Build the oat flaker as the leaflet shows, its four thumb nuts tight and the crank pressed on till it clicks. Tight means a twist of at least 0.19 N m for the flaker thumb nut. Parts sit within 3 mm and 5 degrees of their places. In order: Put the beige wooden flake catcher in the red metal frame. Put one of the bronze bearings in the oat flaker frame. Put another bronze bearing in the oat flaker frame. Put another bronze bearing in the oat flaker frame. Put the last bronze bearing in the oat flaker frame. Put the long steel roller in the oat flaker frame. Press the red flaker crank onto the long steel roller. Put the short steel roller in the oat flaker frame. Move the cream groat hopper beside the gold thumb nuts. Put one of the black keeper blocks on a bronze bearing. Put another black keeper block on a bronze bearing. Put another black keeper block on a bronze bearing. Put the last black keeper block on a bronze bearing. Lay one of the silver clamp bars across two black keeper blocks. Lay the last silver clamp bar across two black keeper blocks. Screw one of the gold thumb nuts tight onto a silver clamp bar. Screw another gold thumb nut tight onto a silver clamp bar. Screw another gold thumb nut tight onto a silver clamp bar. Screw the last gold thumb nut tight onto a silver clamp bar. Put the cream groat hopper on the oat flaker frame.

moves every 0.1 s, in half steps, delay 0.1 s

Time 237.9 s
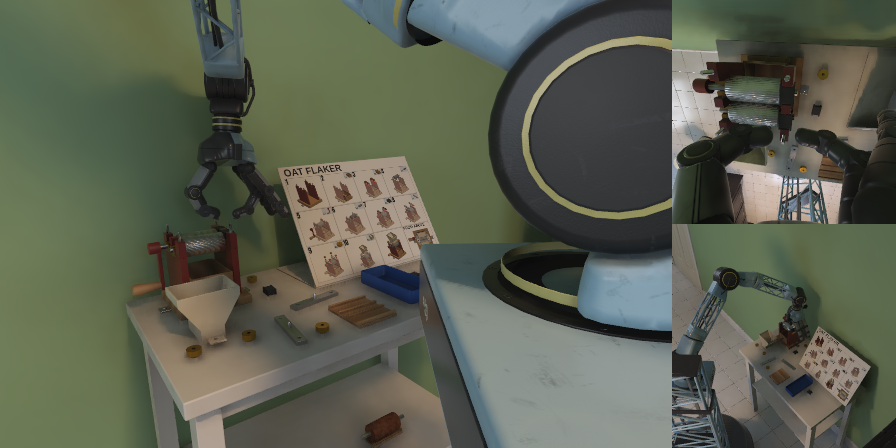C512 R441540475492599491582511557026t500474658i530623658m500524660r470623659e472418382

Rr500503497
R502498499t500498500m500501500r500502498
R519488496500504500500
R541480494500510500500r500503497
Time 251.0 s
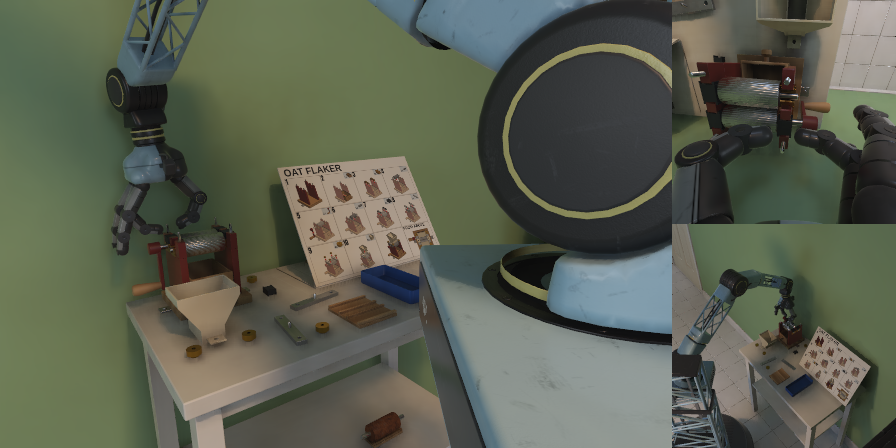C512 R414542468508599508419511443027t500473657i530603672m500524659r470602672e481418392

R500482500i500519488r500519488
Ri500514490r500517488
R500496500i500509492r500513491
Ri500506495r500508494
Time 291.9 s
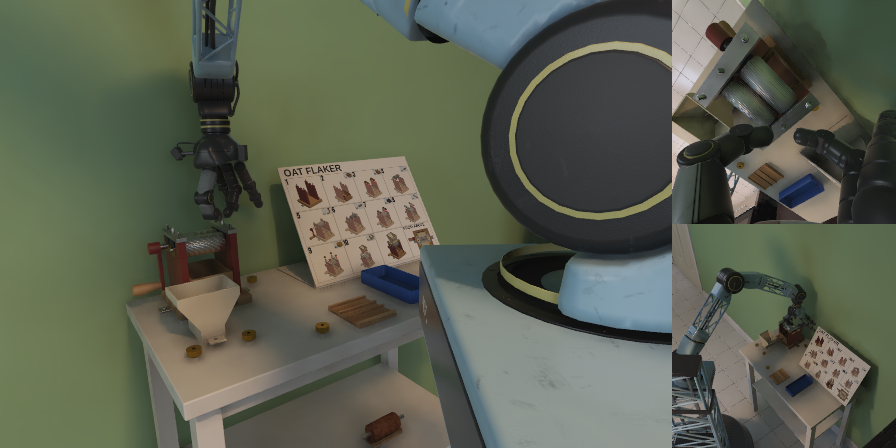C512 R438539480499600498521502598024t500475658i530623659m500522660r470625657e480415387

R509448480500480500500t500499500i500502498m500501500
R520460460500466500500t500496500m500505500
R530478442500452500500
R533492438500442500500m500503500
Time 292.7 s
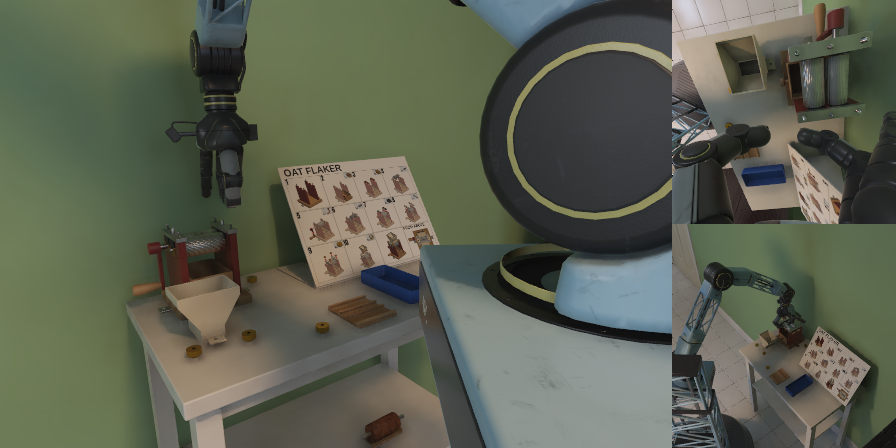C512 R449532457500600499446501584032t500471658i530624657m500527660r470624657e495397376

R522514452499438498500
R520516453499440498500
R520518455500440500500
R521520457500440500500
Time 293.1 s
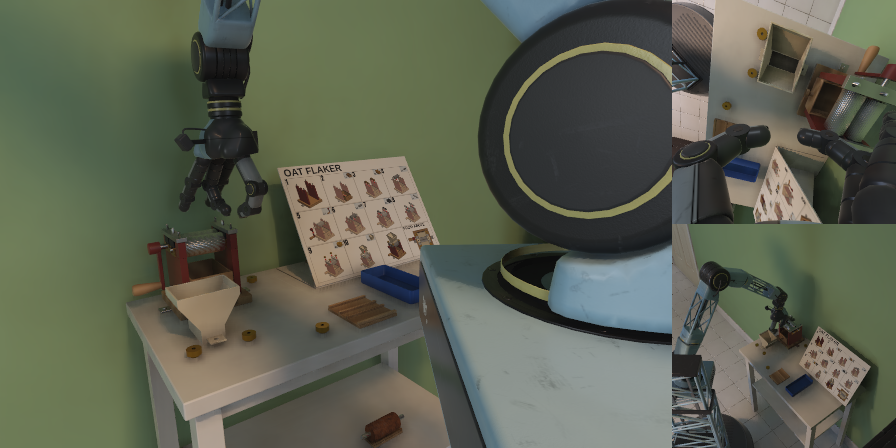C512 R454536447501600500413501550032t500471658i530624657m500527660r470624657e502393373

R519522458500440500500
R517526459500440500500
R517526462500440500500
R515528463498438501500
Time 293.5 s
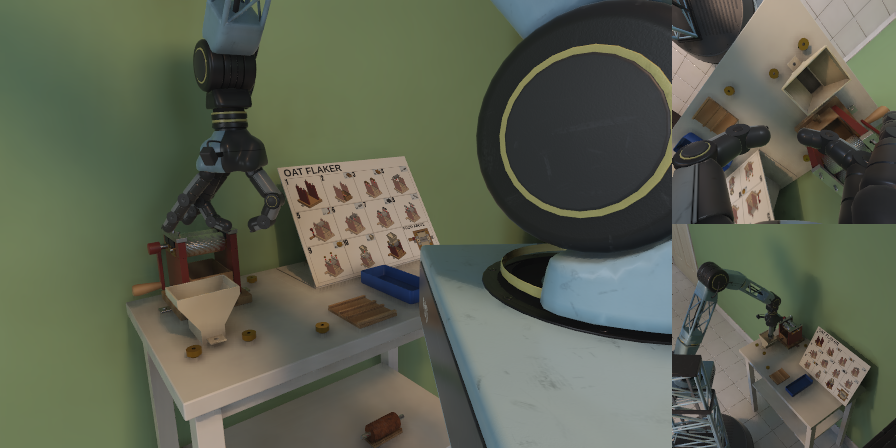C512 R457542438501600500400501505032t500471658i530624657m500527660r470624657e506391372

R514532461498438501500
R513536464500440500500
R512538465500440500500
R511542468500440500500
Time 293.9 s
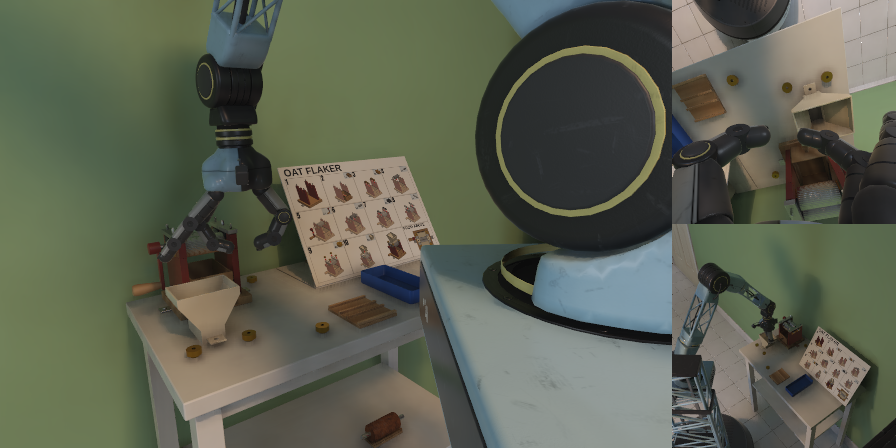C512 R460550430501600500409501459032t500471658i530624657m500527660r470624657e509391375

R512546469500440500500
R507550470498440501500
R505556474498440501500
R502564480501440502500
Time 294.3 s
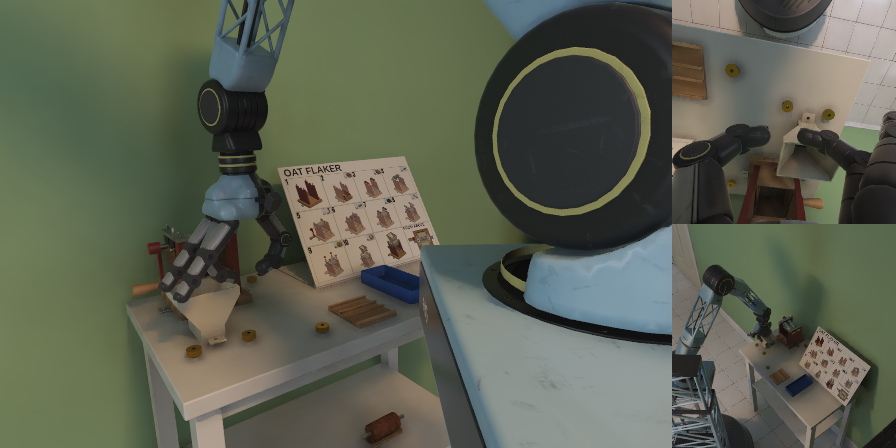C512 R462562424500600500437500422032t500471658i530624657m500527660r470624657e509395382

R498568485501442502500
R496562493500454500500
R496550500500468500500
R498530501500482500500
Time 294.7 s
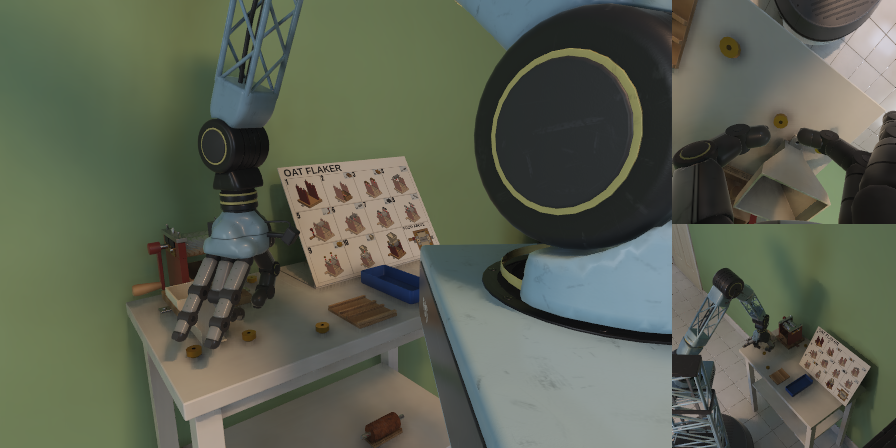C512 R461574423500600500465500406032t500471658i530624657m500527660r470624657e505402391

R500512500
R500504500501498502500
hold
hold
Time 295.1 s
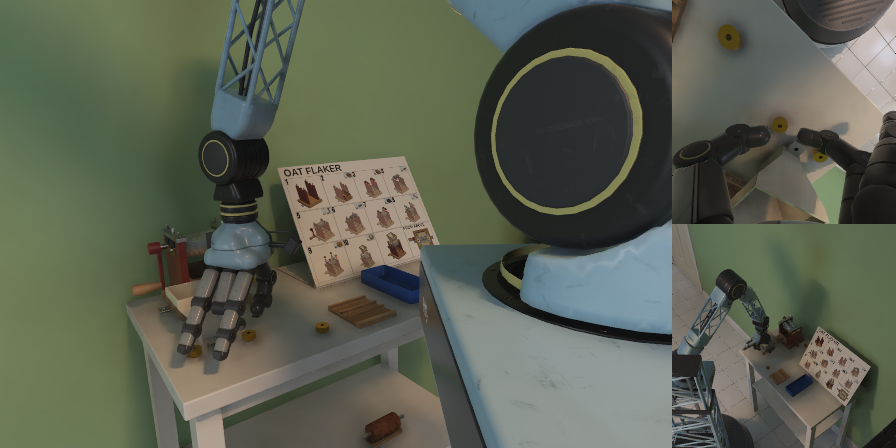C512 R461575423500600500467500406032t500471658i530624657m500527660r470624657e505403392

hold
hold
R499514503500498500500
R498528504
R496532505
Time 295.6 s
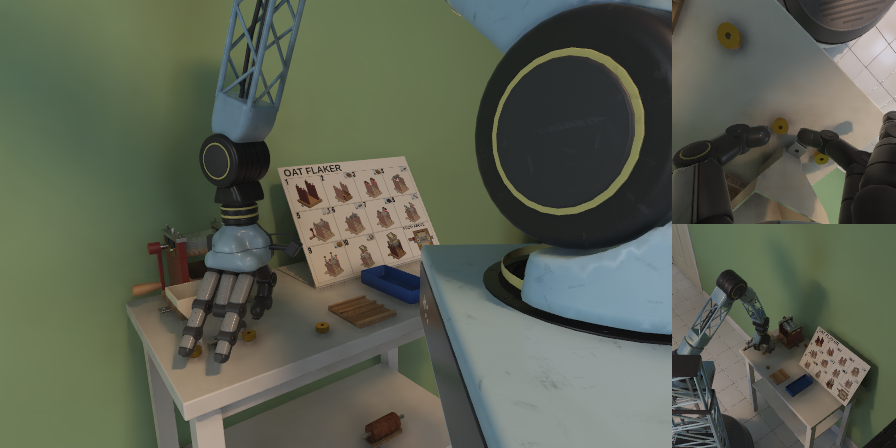C512 R460579424500600500468500405032t500471658i530624657m500527660r470624657e503406394

R498528504
R499522503
R499518503t500503500m500498500
R499512503t500507500m500495500
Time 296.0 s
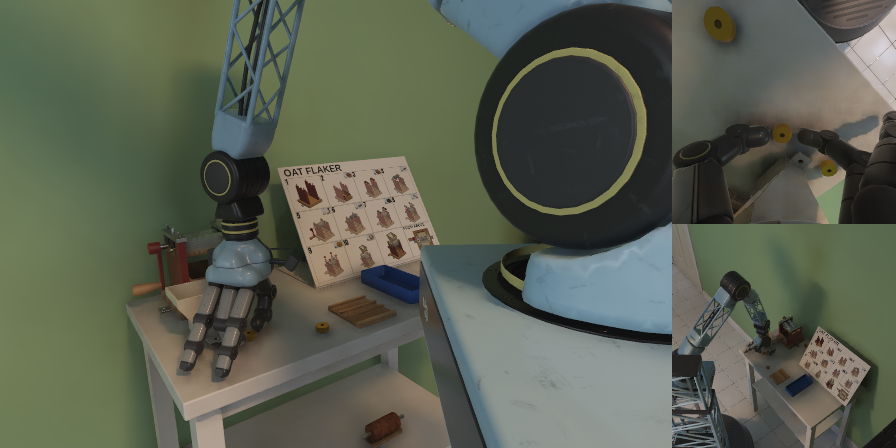C512 R460584425500600500468500405030t500472658i530624657m500526660r470624657e500409397

Rt500506500m500495500
Rm500495500
R500500500t500502500m500495500
Rt500499500m500499500
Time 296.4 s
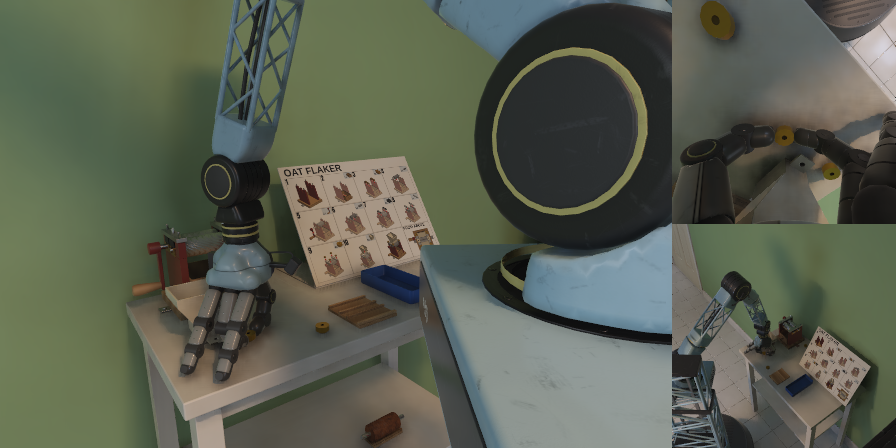C512 R460584425500600500468500405021t500477658i530624657m500521660r470624657e500410397

Rt500499499i500499501m500497498
Rt500501498i500494505m500494497r500496503
Rt500504498i500493506m500492496r500492507
R500500500t500504498i500492506r500492507
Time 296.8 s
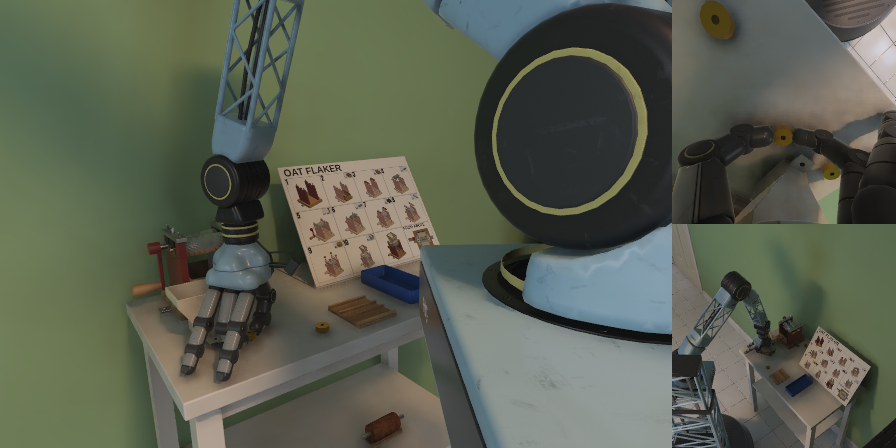C512 R460584425500600500468500405019t500476657i530620661m500519659r470620661e500410397

Rt500506498i500492506m500493497r500492506
Ri500492506r500492506
R501502502502500499500i500492506r500492506
Ri500492505m500492497r500492506
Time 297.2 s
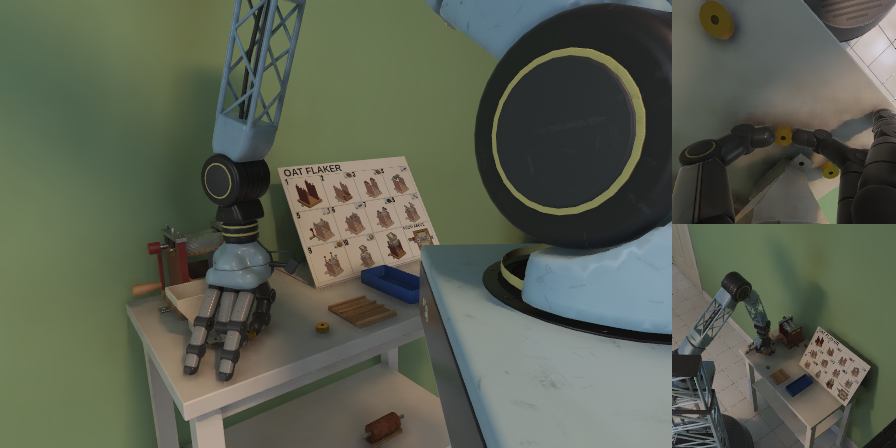C512 R460584425500600499468499405018t500477657i530616664m500519659r470616664e501410398

Ri500492505
R501500502
R502488499i500492505r500493505
R503470493i500492505
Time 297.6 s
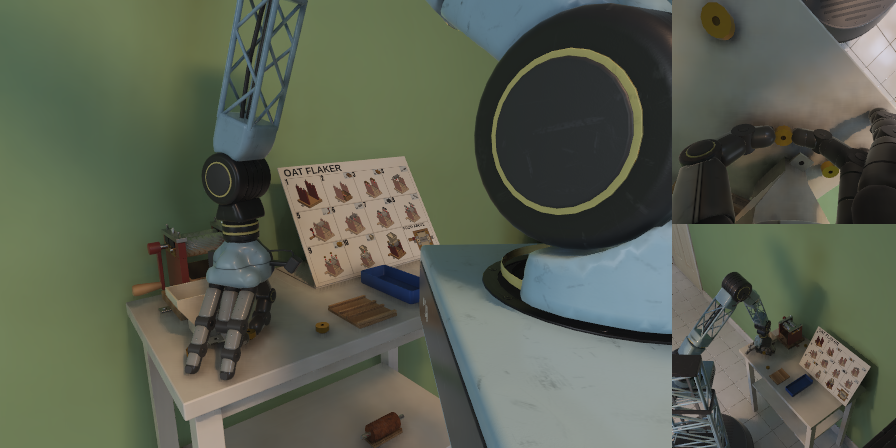C512 R460582424500600499468499405018t500477657i530609669m500519660r470610669e502409397

R504446488i500492505r500496503
R502424485i500492505
R493404492502498499500i500492504
R479394503i500491504
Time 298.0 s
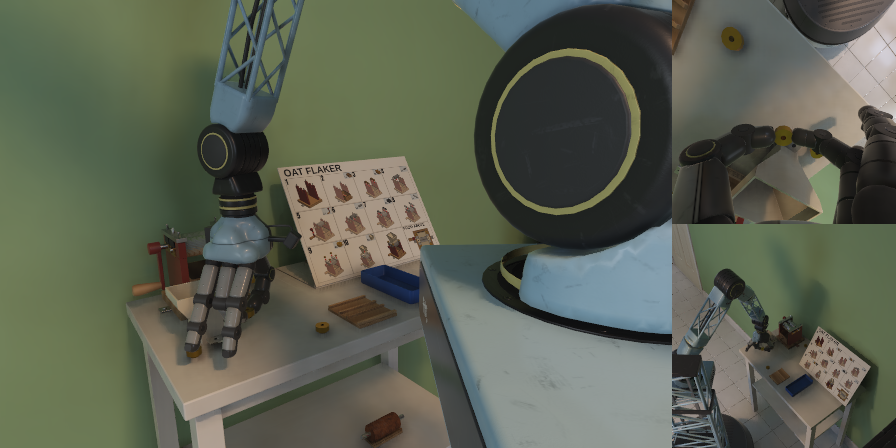C512 R460564422500600501469501405018t500477657i530599674m500519660r470608671e509398387

R460400522500498500500
R443412541
R430426559497498499500
R425438569500496500500
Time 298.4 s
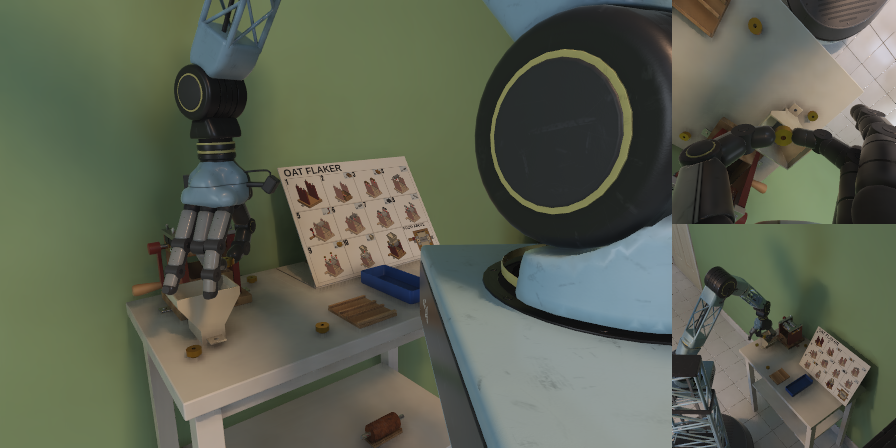C512 R449547430500600501470501405018t500477657i530595676m500519660r470607671e513394382

R422450575
R421458578500498500500
R421466583500498500500
R421474585501498502500
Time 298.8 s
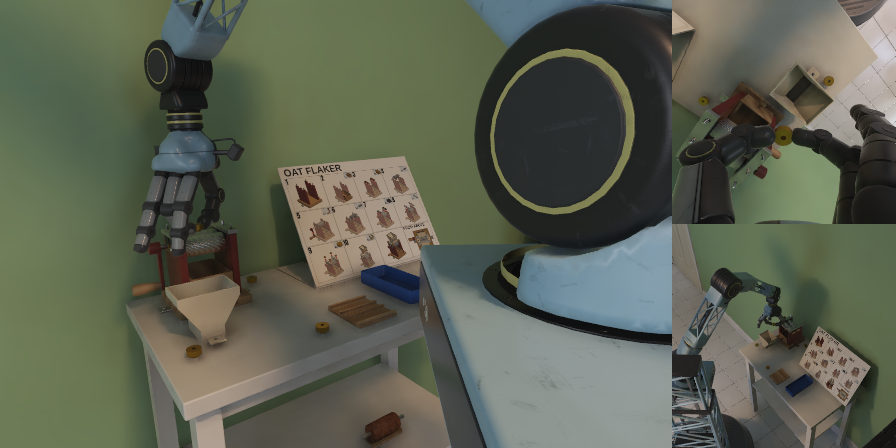C512 R430537450500600501472501404018t500477657i530595676m500519660r470607671e507401390

R421480585501498502500
R422486584
R426496582503498501500
R435506574
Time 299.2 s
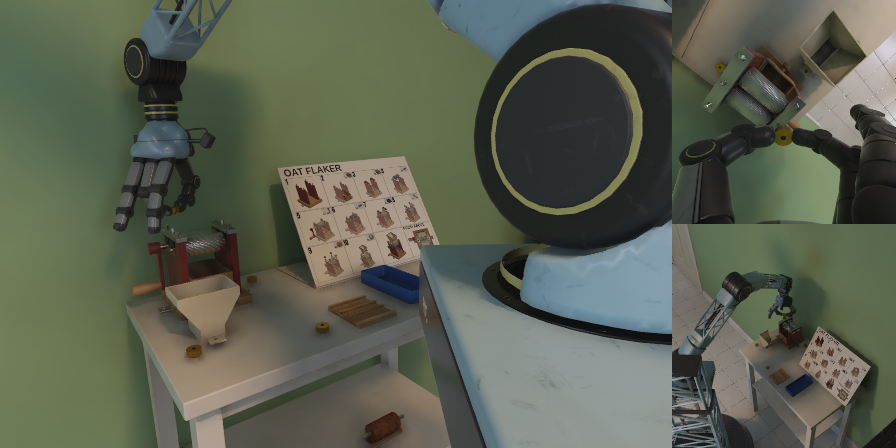C512 R413534468500600501473501404018t500477657i530595676m500519660r470607671e497415401

R456520550
R477528528
R491520512
R496510505
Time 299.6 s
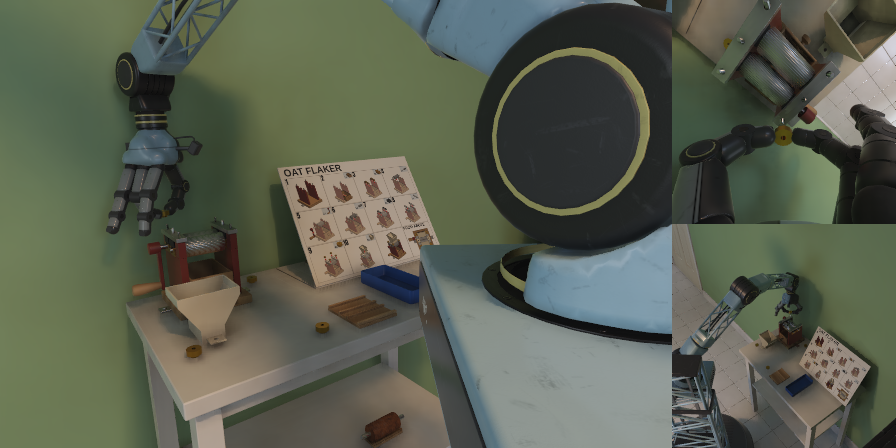C512 R409539474500600501473501404018t500477657i530595676m500519660r470607671e491424406

hold
R499500498
hold
R500500500
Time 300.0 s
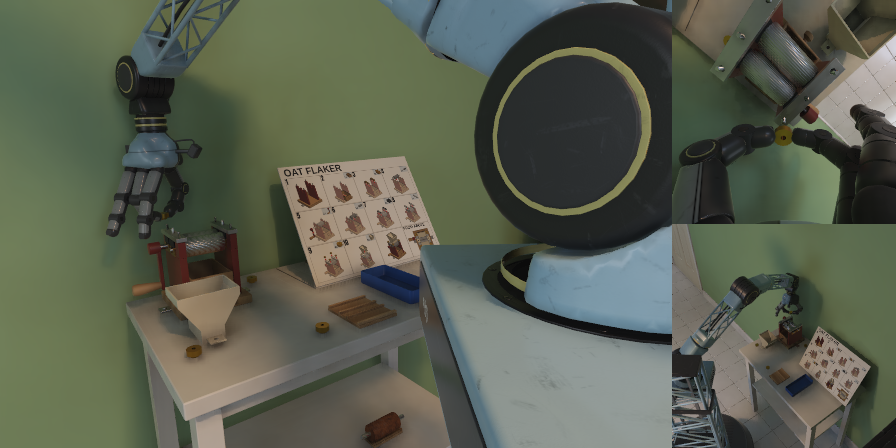C512 R408539474500600502474502404018t500477657i530595676m500519660r470607671e491424406

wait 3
R508502498
R517504497499498503500
R513502499
hold
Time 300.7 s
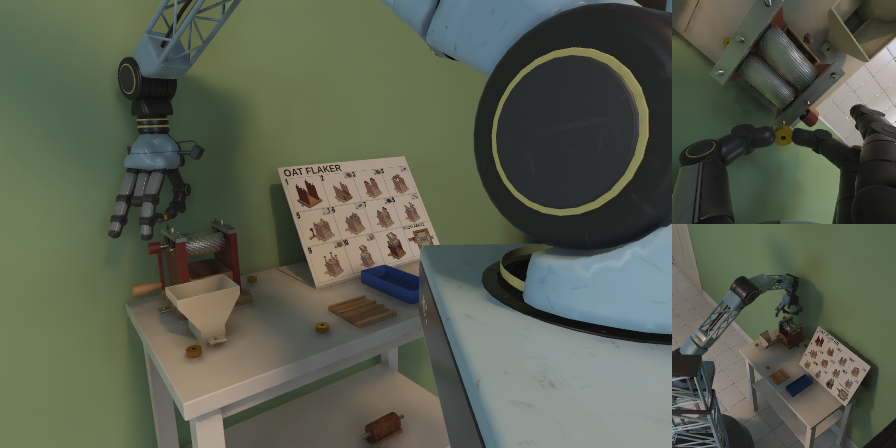C512 R411540474498600502474501403018t500477657i530595676m500519660r470607671e493422406

hold
hold
hold
R500502500
